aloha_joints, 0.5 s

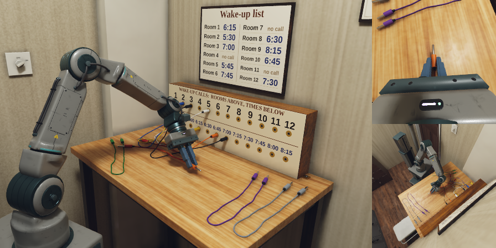R joints -6 26 -27 103 -33 61 112, 478 -263 37, -25 -59 -77, -92 39 0, 13. Torso joints 304. Camera -378 -719 497, 83 47 -31, 49 -87 2
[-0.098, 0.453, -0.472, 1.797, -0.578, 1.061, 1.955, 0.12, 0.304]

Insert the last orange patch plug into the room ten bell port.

[0.075, 0.269, -0.404, 1.837, -0.675, 0.691, 1.319, 0.00, 0.304]
